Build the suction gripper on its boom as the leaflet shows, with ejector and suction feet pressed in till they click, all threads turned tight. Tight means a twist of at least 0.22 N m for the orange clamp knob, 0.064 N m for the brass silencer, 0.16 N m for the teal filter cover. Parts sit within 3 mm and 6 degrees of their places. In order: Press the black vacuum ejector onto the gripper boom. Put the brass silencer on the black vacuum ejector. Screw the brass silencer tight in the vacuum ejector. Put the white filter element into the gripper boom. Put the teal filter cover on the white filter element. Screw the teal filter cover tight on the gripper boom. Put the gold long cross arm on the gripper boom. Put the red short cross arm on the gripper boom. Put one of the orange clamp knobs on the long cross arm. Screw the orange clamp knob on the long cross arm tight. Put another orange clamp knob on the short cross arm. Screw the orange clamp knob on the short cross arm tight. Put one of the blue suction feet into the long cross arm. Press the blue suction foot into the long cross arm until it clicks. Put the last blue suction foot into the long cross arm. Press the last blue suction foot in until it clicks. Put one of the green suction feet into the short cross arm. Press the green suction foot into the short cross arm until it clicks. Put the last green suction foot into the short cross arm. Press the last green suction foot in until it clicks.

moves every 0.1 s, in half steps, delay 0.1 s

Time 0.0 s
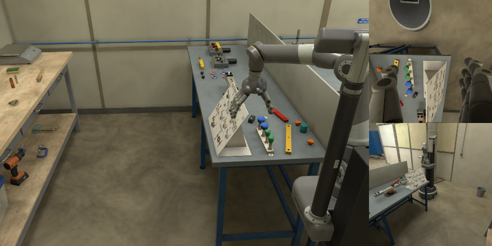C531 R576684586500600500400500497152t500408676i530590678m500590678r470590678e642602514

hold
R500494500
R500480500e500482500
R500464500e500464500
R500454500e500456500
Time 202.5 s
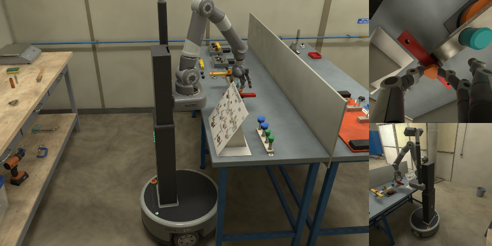C531 R586728739506600495563500578028t500473675i530598675m500525678r470594676e522589707

R502500502500598500500
R502502500500602500500
R502502500500604500500
R502502500500608500500
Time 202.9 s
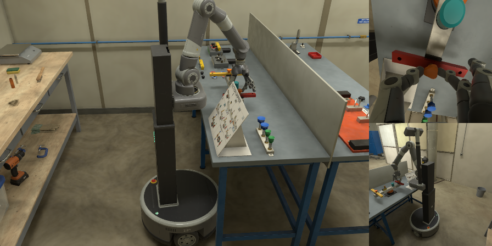C531 R586728740501600492600500508028t500473675i530598675m500525678r470594676e525590710

R502502500502610500500
R502502500502612500500
R502502498500614502500
R502502498500616502500
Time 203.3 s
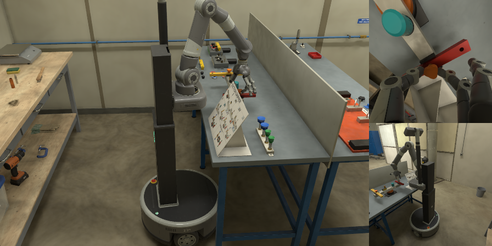C531 R586728740494600494571500430028t500473675i530598675m500525678r470594676e527591712

R502502498500614500500
R500502498500612500500
R500502498502610500500
R500502498502606500500
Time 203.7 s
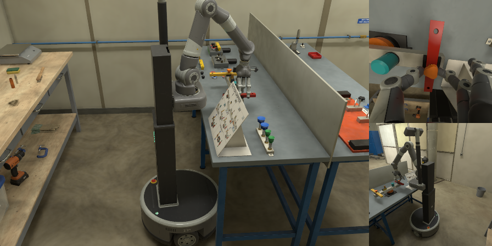C531 R587728740491600501492500400028t500473675i530598675m500525678r470594676e526591713

R500502498500604500500
R500502498500600500500
R498502498500596498500t500521492i500499500m500467485
R498502498500570500500t500510497m500483494
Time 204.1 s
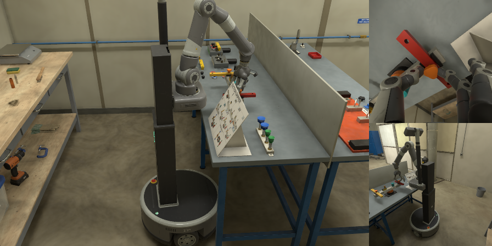C531 R587728740494600506430500429028t500473675i530598675m500525678r470594676e525590712

R500502498500530500500t500499500i500501500m500500501
R500502500t500499500i500501500m500502500
Rt500498500m500503500
Rt500497500m500503500
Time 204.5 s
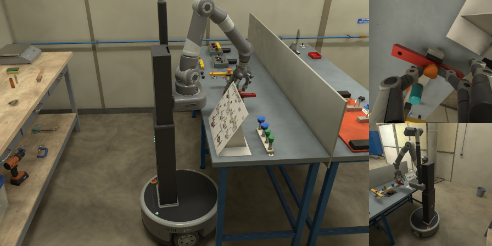C531 R587728740497600508411500455033t500471676i530598675m500527678r470594676e523590712

Rt500491500i500509495m500509500r500510495
R500500500498472500500t500490500i500515491r500519489
R498500502496430497500t500494500i500520487r500520488
R500500502497404495500i500517488r500519487
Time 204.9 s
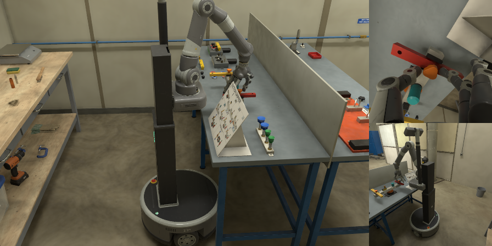C531 R587729739496600507415500447046t500464676i530605671m500534678r470603672e523590712

R498500500497398495500i500512491r500513491
R498500500497400495500i500506494r500508494
R498500500499400496500i500503497r500504497
R498498500499398496500i500504496
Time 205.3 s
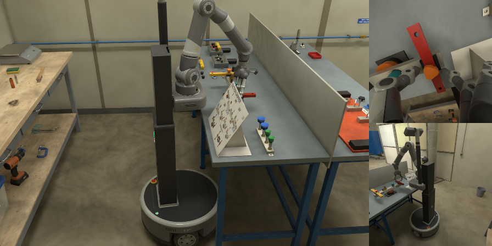C531 R587729740497600501485500401051t500462676i530621660m500536678r470623658e524590712

R500498500501398496500i500503497r500502498
R500500500501400496500i500503497r500501499
R500502500500404498500
R500500500500404500500i500503497
